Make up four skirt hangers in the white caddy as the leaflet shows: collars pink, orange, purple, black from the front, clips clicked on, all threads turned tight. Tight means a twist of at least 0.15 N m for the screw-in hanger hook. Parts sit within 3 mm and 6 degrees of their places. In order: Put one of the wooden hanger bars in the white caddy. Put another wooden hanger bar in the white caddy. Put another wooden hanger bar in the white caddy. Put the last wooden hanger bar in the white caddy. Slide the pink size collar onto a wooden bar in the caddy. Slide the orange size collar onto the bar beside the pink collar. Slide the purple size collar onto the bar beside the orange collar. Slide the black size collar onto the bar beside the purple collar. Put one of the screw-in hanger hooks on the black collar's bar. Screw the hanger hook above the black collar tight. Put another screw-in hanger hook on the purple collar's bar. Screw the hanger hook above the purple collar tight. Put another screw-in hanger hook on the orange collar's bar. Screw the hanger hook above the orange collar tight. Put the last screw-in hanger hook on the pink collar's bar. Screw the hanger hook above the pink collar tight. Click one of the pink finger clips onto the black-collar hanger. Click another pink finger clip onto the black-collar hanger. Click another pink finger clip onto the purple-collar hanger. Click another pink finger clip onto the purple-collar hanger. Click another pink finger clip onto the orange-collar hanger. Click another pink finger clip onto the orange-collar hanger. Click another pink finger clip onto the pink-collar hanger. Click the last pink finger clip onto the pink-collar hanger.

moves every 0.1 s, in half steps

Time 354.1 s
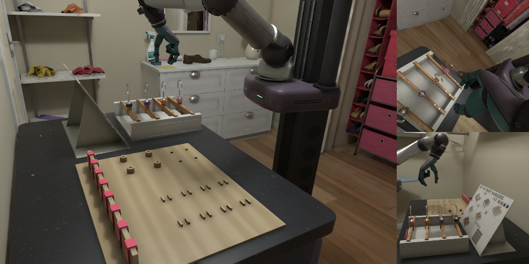C522 R465543549484598487575520563043t515519625i523577626m506577626r490540566l479539560e517487474

R433468371504410496500t501516496i500491498m500492497r500500498l500500498e567488446
R435470377506410498500t500503499i500497499m500497499r500500499l500500499e562488455
R438474381506410498500t501516496i499489499m500489498r500500498l500500498e556488463
R438478385506410500500t500494502i500500501m500499502r500500501l500500501e554484469
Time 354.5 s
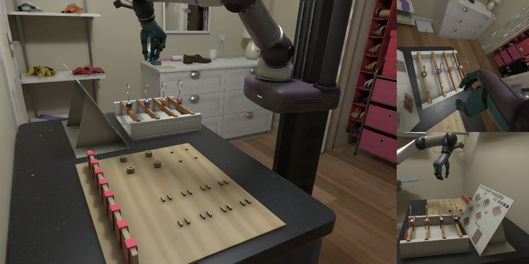C522 R455537527495599485533516593027t515529623i523570624m506570624r490540565l478539559e528484466

R440480385504410500500t501506499i500497500m500498500r500501500l501500500e549486475
R442484387504410502500t499490502i501504501m500504501r500500502l501500501
R442488389506410502500m500502501r500500501
R442492389506410504500
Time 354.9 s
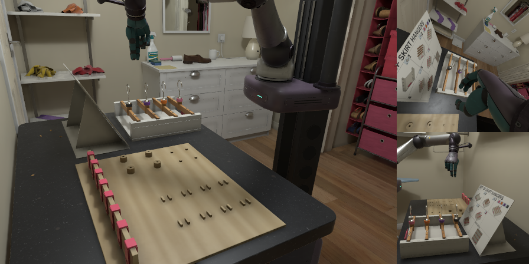C522 R445535508503599487482513597031t515525624i524571625m506571625r490540566l479539559e536482463

R444496389504410504500t500497501
R444504389504410504500
R444512389504410506500
R444524389502410506500e502490506
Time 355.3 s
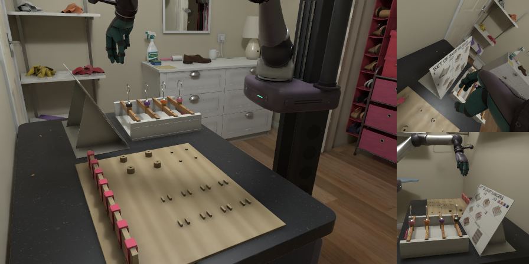C522 R435535489507600493434510575034t515522625i524572625m506571626r490540566l479539559e540478463

R444538391502410508500
R446556395502410508500
R451576402500412508500
R455598412500412508500
